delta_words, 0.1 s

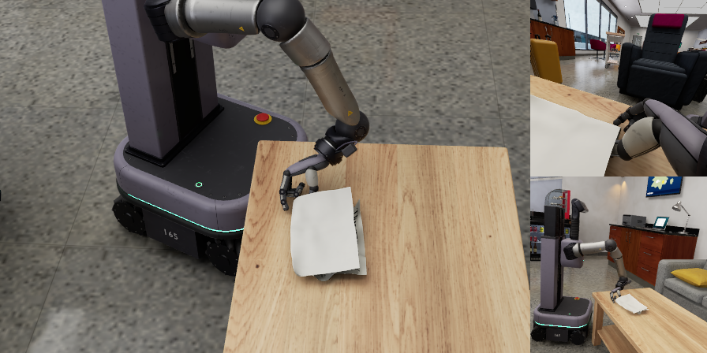R 5 1257 1306, -14 74 -66, -99 -8 12, 18, tips 15 18 105, 13 60 106, 5 36 62, -8 34 55. Camera 1699, -3 67 74, 100 5 0

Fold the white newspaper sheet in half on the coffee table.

R right 5 down 3 near 1 tipaway 1 tipleft 2 close 8t498506499i500494499m500500500r500500500
